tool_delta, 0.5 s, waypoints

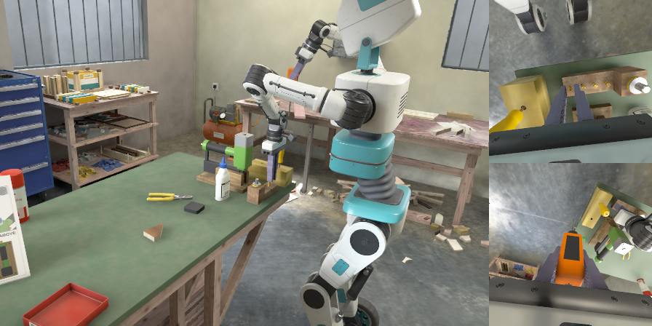R 212 263 1733, -40 91 13, -32 0 -95, 42. L 146 620 1517, 0 100 0, -52 0 -85, 17. Base. Camera 1429, 2 35 94, 100 -5 0

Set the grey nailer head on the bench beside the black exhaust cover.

R500500499500500500490 L495502455500500500540
